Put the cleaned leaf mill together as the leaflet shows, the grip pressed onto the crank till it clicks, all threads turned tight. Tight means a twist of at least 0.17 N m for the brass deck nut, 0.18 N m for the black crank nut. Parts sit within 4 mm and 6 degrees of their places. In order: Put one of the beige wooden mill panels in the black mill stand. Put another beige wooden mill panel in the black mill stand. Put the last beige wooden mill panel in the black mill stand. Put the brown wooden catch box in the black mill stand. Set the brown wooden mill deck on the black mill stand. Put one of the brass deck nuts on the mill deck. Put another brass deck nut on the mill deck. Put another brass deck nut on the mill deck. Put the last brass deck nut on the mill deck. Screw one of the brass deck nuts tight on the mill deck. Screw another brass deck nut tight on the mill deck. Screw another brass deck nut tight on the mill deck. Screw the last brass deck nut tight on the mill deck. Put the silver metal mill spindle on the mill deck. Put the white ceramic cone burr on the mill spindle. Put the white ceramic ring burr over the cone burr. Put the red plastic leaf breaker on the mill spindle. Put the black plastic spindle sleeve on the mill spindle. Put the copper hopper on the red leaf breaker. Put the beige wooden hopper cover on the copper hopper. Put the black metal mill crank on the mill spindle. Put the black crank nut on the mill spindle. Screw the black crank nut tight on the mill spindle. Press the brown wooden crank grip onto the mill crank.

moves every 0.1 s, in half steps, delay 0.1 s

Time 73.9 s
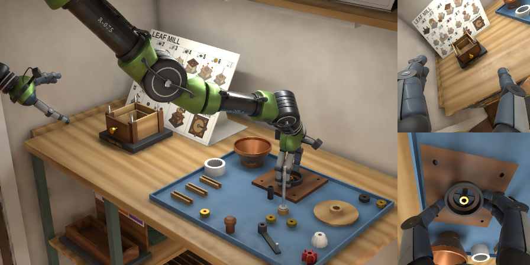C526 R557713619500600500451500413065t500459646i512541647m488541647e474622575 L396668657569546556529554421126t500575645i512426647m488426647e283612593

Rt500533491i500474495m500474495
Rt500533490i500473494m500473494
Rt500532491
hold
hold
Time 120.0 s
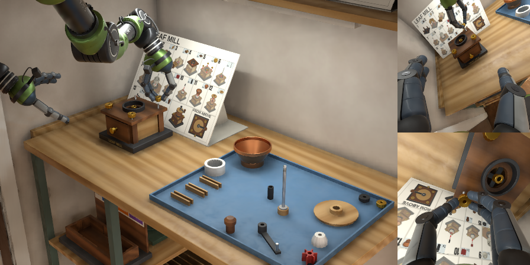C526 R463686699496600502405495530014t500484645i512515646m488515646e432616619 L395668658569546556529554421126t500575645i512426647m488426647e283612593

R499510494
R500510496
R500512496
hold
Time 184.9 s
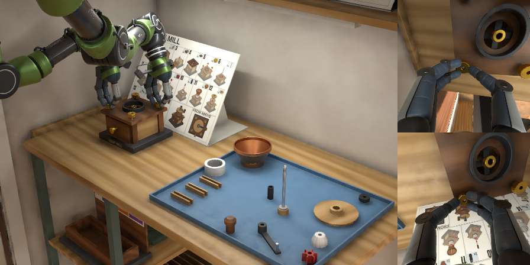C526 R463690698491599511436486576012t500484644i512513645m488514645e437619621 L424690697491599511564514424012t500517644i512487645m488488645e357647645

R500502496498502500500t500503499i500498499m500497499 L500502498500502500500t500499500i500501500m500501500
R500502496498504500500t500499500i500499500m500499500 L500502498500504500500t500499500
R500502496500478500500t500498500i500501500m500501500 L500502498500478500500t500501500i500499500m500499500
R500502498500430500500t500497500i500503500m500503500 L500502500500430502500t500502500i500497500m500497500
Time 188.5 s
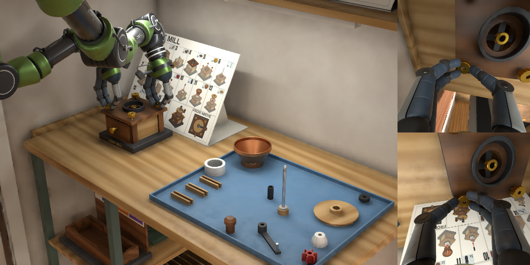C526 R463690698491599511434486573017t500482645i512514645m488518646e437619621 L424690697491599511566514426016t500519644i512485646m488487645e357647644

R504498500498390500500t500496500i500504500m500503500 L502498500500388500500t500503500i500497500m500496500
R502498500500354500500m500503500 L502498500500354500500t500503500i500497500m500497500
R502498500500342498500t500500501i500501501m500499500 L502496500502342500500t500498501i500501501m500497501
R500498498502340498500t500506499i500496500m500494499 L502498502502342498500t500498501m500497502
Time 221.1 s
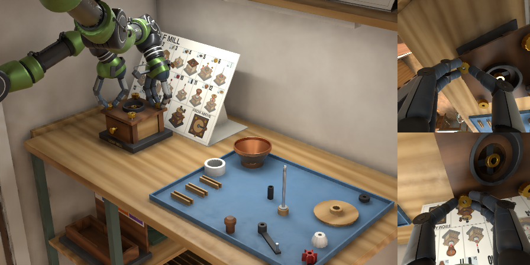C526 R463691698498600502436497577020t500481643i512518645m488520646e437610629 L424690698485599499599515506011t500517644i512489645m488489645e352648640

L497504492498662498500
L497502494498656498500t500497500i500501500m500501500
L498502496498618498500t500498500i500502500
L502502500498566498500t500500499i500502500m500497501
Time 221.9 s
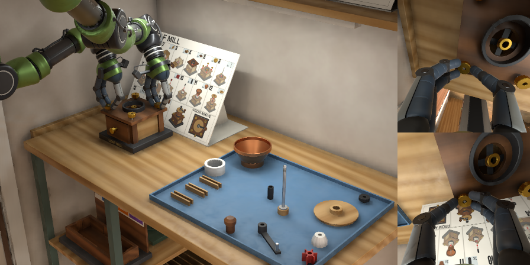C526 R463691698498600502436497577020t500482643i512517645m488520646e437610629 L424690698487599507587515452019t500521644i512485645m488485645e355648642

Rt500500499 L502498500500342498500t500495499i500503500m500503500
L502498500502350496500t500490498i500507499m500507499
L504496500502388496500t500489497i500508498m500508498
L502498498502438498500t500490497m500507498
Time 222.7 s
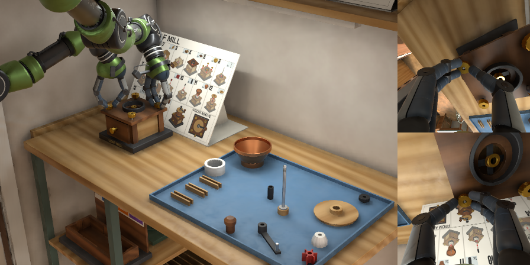C526 R463691698498600502436497577020t500481643i512517645m488520646e437610629 L424690698485599499599515506011t500517644i512489645m488489645e352648640

L499502492498662498500
L499502494498656498500
Ri500497499 L500502496498616496500i500507498m500504499
L502502500498570496500t500497500i500506499m500498501
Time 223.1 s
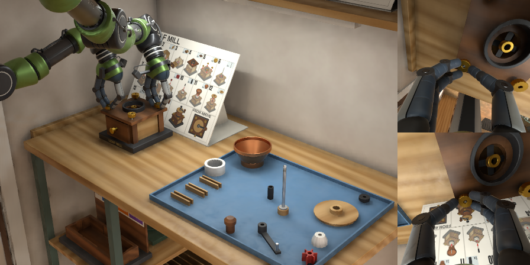C526 R463691698498600503436497577020t500481643i512518645m488520646e437610629 L423690697489599510574515434009t500516643i512486645m488493644e356647643

Lt500500501i500505499m500494502
Li500503500m500496502
hold
Lt500498500i500504500m500497502
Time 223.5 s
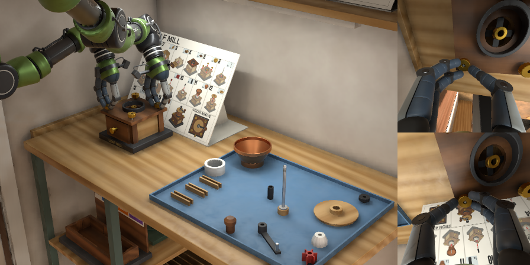C526 R463691698498600503436497577020t500481643i512517645m488520646e437610629 L423690697491599511565514425010t500517644i512486646m488493644e357647644

L506504503498502498500m500497501
Ri500499500 L504508504491502493500t500499500i500501500m500494502
L503510506485502485500t500504500i500495500m500488502
L503510506485500485500t500507501i500492501m500484503
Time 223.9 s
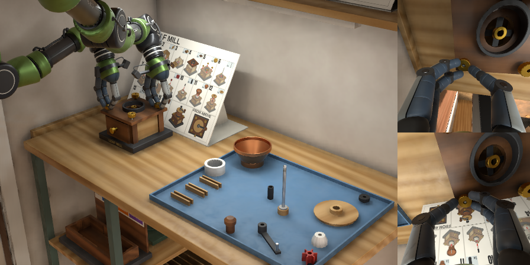C526 R463691698498600503436497577020t500481643i512517645m488520646e437610629 L423690697493599507565510425012t500518644i512485645m488493644e357647645

L505510506489490489500t500507501i500491501m500483503
L504506504495456494500i500493501m500486502
L502500498500424498500t500496500i500504500m500503500
L499498494500428498500t500490500i500511500m500507500
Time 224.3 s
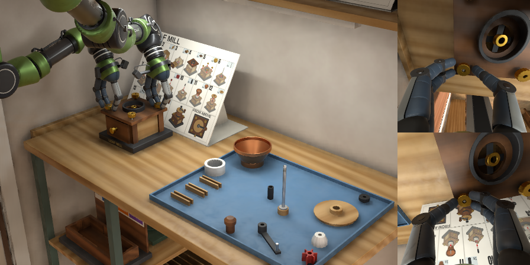C526 R463691699498600502436497577021t500481643i512518645m488520646e437610629 L424691698496600502577504437029t500523645i512477647m488477647e355647644

L499498492500452498500t500498500i500502500m500502500
L500498496t500492497i500506498m500506498
Lt500484492i500510495m500511495
L500498500502500500500t500482492i500513495m500514495
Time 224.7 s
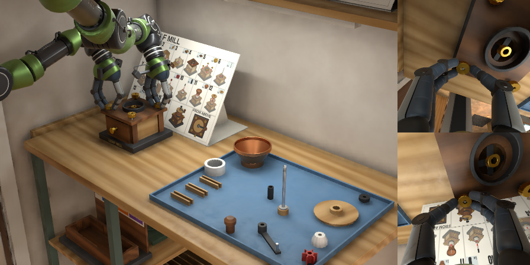C526 R463691698498600502436497577021t500481643i512518645m488520646e437610629 L424691697497600501589504454016t500517644i512484646m488484645e353648642

L500498500502510500500t500486494i500510496m500509497
L498496498502548500500t500484493i500512495m500510496
L498496498500580500500t500487495i500509497m500508497
Ri500497499 L500496498500576500500t500496498i500503499m500502499
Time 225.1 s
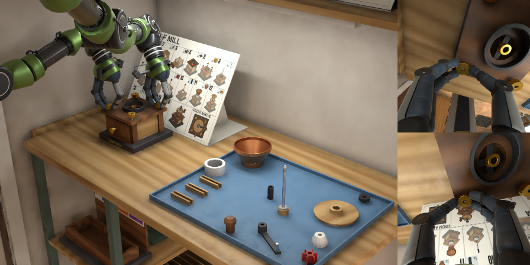C526 R463691698498600503436497577021t500481643i512518645m488520646e437610629 L424691697497600503579504439014t500517644i512484646m488486645e354648643

Lt500501500i500499500m500498500
L500496498500520500500t500503500i500498500m500496500
L500498498500498500500t500503500i500496500m500496500
L500498498500458500500
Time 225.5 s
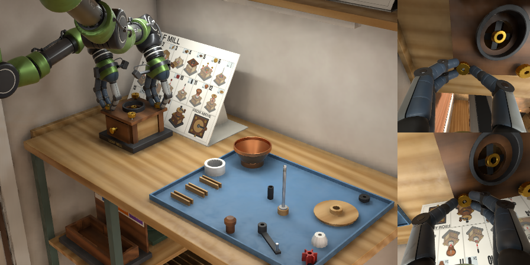C526 R463691698498600502436497577020t500481643i512517645m488520646e437610629 L424691697497600503566504425020t500520644i512482646m488483645e356647645

L500498498500426500500t500499502i500502501m500501502
Ri500498499 L502498498500426500500t500493502i500503501m500501502
L502498498500450498500t500498501m500502501
Lt500503500i500504500m500504500
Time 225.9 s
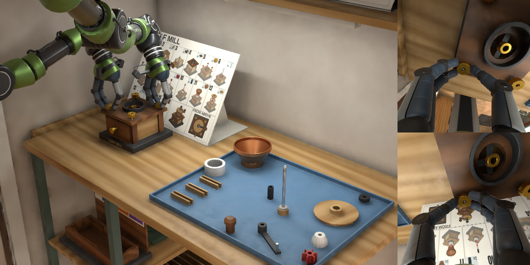C526 R463691698498600502436497577021t500481643i512517645m488520646e437610629 L424691697496600501587504451019t500518646i512483647m488483647e353648642

L500500498500494500500i500501500m500505500
Lt500494498i500502499m500502499
L500498496500512500500t500484495i500509497m500508497
L500498496500546500500t500477491i500515494m500514494
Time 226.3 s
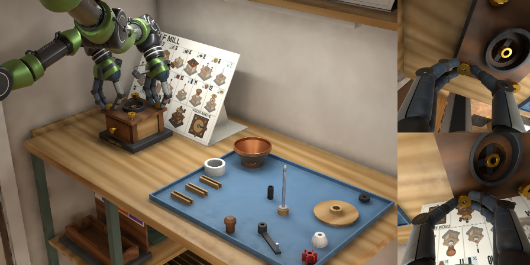C526 R463691698498600502436497577020t500481643i512517645m488520646e437610629 L424691698496600501588504453017t500518645i512484646m488485646e353648642

L500498496500580500500
L498498496500576500500i500515494m500514494
L500496498500552498500t500479490i500517493m500515493
Lt500479490i500518492m500515493
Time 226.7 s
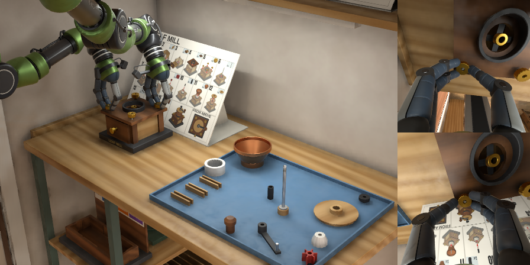C526 R463691698498600502436497577021t500481643i512518645m488520646e437610629 L424691697497600503567504426013t500516644i512485646m488487645e356647645

L500496500
Lm500514494
hold
R502494496 Lt500484493i500514495m500510496
R500480496500498500500 Lt500494498i500505499m500504499
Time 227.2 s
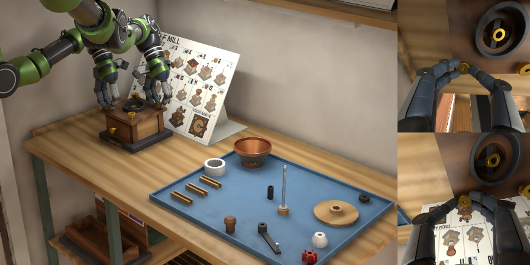C526 R463691698498600502436497577021t500481643i512518645m488520646e437610629 L424691697498600502564503423012t500516644i512485646m488487645e356647646

R499464494502492500500i500497500 Lt500501500i500499500m500499500
R495456486504470500500 Lt500502500i500498500m500498500
R487458473508446499500t500500501i500502501m500501500 L500494498t500503500i500497500m500497500
R482466458510422499500t500497502i500505501m500502500 L500480498500498500500t500503500i500496500m500496500
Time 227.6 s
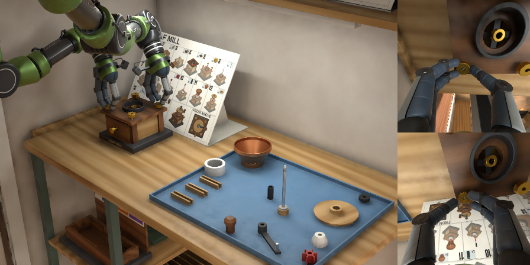C526 R463687698498600503430496572019t500481643i512515645m488520646e435618622 L424691698498600502564503423018t500519645i512483646m488485646e356647646

R479470446510408501500t500496502i500506501 L502464498500494500500t500505500i500495500m500493500
R480474440510398501500i500505501 L509458507500474502500i500496500m500493500
R482474435508394503500t500497501 L518462518500452502500i500497500m500496500
R486474437506392503500i500502501m500501501 L527472534500428502500
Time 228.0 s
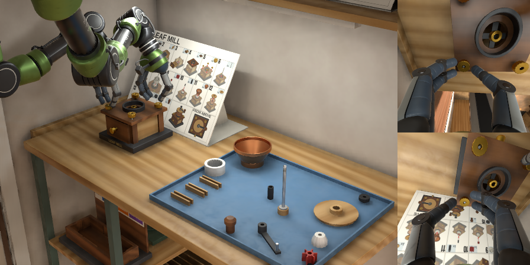C526 R460682691494600507405492531027t500478645i512521646m488522646e431634605 L424686698497600502569503427028t500524645i512479647m488478646e357647647

R488474439502392504500 L536482545500412500500m500499501
R479478448500394504500 L541488552502404500500
R468484457498394504500 L545488556502400500500
R455496472496394502500 L549488556502400500500
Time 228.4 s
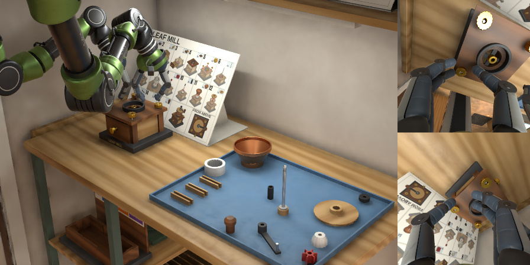C526 R457679682488599503404489474030t500476645i512523647m488523647e430641591 L430684705495600500594504465030t500524645i512477647m488477647e359646649

R446506483494394501500 L551488553502400498500
R443516493492396499500 L553488549504400498500
R443522497492398497500 L554492543504404498500
R454528498494414497500 L545502532504420498500
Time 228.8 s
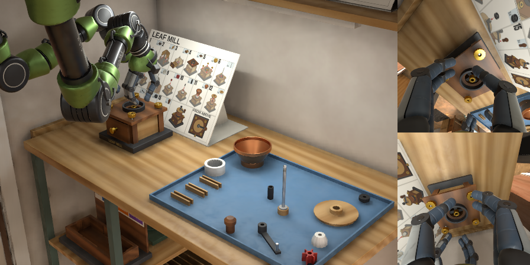C526 R449680679489599493433487427030t500476645i512523647m488523647e428643587 L437682714495600498598505518030t500524645i512477647m488477647e364644652

R468530499496434496500 L534514521504442498500
R482522498498460496500 L519516510502464500500
R492512497500480498500 L508510503502482500500
hold
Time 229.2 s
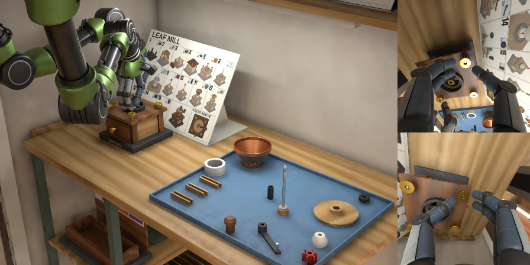C526 R444684679495599487461486409030t500476645i512523647m488523647e427643586 L443684718497600498588504548030t500524645i512477647m488477647e367643653

L500500498
hold
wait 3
R498498496
hold
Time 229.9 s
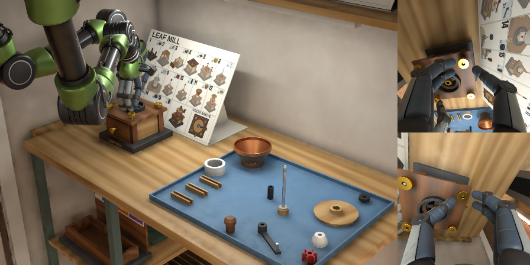C526 R444684679495599487463486408030t500476645i512523647m488523647e427643586 L443684718497600498587504550030t500524645i512477647m488477647e367643652

hold
hold
hold
R498506500 L500514498
R498512502 L500526496
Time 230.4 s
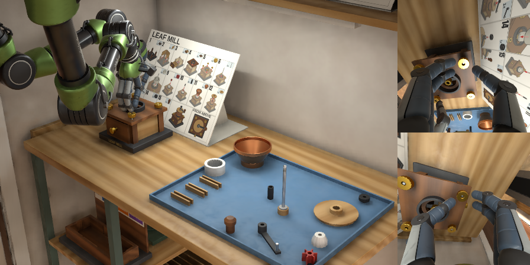C526 R444684679495599487463486408030t500476645i512523647m488523647e427643586 L443685718497600498587504550030t500524645i512477647m488477647e367643652

R498516502500498500500 L500528496
R500514500
R500514498
R500514498
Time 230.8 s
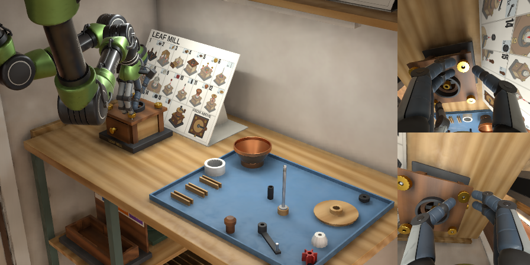C526 R444687679495599487464486408030t500476645i512523647m488523647e427643586 L443688718497600498587504550030t500524645i512477647m488477647e366644652

R500518496 L498504498
R500518498t500503501i500496500m500495500 L498508498500498500500t500497501i500504500m500505500
R500512498502498500500t500504501i500495500m500494500 L500508498500496500500t500496501i500505500
R500506498502504500500t500505500i500495500m500494500 L500506498500502500500t500496500i500505500m500506500
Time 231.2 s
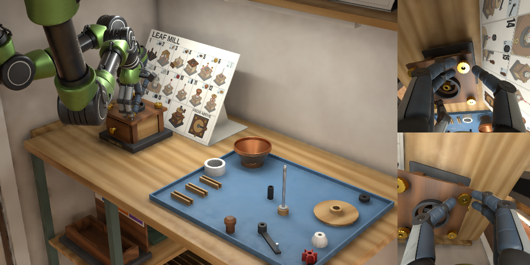C526 R444690679495599487464486408025t500478646i512520647m488520647e427643586 L443689718497600498586504550025t500522646i512480647m488480647e366644652

R500502496500544500500t500502500i500499500m500498500 L500502496500544500500t500494500i500505500m500505500
R501500494500594500500t500505498i500497499m500496498 L500500496500594500500t500496499i500502499m500503499
R502498496500634500500t500509497i500493498m500492497 L500498496500634500500t500499500i500502500m500502500
R502498496500654500500t500513495i500490497m500490497 L500498496500654498500t500495498i500503499m500504499
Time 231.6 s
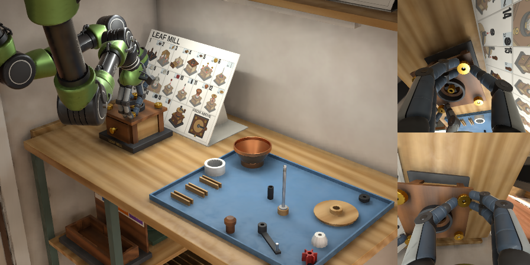C526 R444690679490599489433485427017t500482645i512516646m488515646e426643587 L443690717495600499599505516019t500520646i512483646m488484646e367643654

R502498496500662498500t500513495m500492497 L500498496500664496500t500490496i500507498m500507498
R501498494500664498500 L500496496498666496500t500486495i500509497m500509497
R499496494500664496500 L500496496498664496500
R499496494498654496500t500509497i500495498m500495498 L500494496496654498500t500491497i500506498m500506498
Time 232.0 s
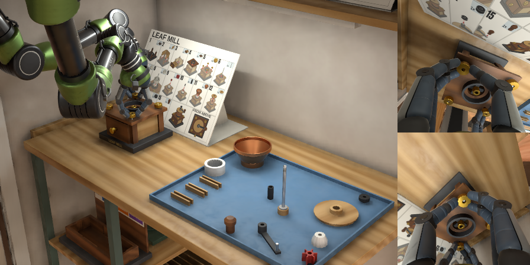C526 R444690679485599501401485504015t500483645i512515646m488514645e426640593 L443690717496600504576505435014t500517645i512486646m488486646e373638663

R499496494498616496500t500503499i500498499m500498499 L500494496496616498500t500498499i500502499m500502499
R500496496498562498500t500499500i500501500m500501500 L500494496496564500500t500502500i500499500m500499500
R500498498498484500500t500498500i500502500m500502500 L500496498498484500500t500503500i500498500m500498500
R500498500500416502500t500497500i500503500m500503500 L500496498500416500500t500504500i500497500m500497500
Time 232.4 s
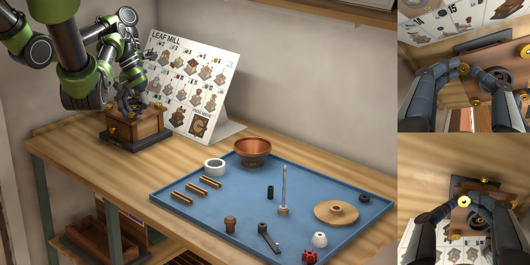C526 R444690679488599507412486546018t500480645i512517646m488515646e426639597 L443690717499600503541504409018t500519645i512484646m488484646e377634668

R500498500500370500500t500496500i500504500m500504500 L500498498500368500500t500504500i500496500m500496500
R500498500500346500500 L500498496500346500500t500504500i500494500m500494500
R500498500502338498500 L500496496500338498500
R500498502502336498500t500504500i500497500m500498501 L502496498500336498500t500497500i500504500m500504500
